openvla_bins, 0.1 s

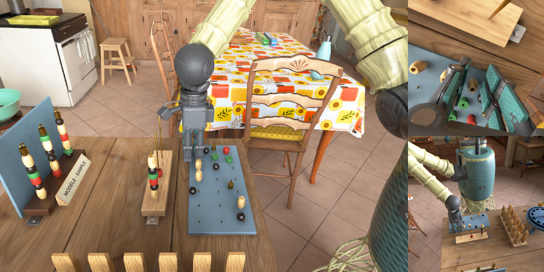R -30 39 680, -4 84 54, -12 -55 83, 28. Camera 427, 4 -84 -54

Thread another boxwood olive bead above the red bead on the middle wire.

128 128 128 128 128 128 27
